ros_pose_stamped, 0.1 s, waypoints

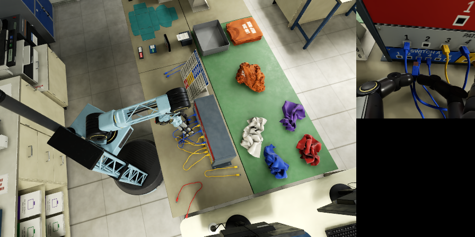R 500 -354 98, 50 -55 -67, -72 -69 2, 6, tips 0 -17 158, 30 126 155, 0 12 161, -30 126 156. Camera -26 -639 1659, 30 22 -93, 48 -88 -5
pose: {position: {x: 0.5000, y: -0.3541, z: 0.0982}, orientation: {x: 0.841, y: -0.354, z: 0.371, w: 0.171}}
gripper: {position: 0.0061}
thumb: {thumb_x: 0.0000, thumb_y: -0.0172, thumb_z: 0.1584}
index: {index_x: 0.0303, index_y: 0.1263, index_z: 0.1554}
middle: {middle_x: 0.0000, middle_y: 0.0122, middle_z: 0.1605}
ring: {ring_x: -0.0303, ring_y: 0.1261, ring_z: 0.1557}

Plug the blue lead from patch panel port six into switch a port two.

pose: {position: {x: 0.5136, y: -0.3582, z: 0.0582}, orientation: {x: 0.839, y: -0.361, z: 0.370, w: 0.171}}
gripper: {position: 0.0000}
thumb: {thumb_x: 0.0000, thumb_y: -0.0084, thumb_z: 0.1533}
index: {index_x: 0.0303, index_y: 0.1265, index_z: 0.1558}
middle: {middle_x: 0.0000, middle_y: 0.0001, middle_z: 0.1534}
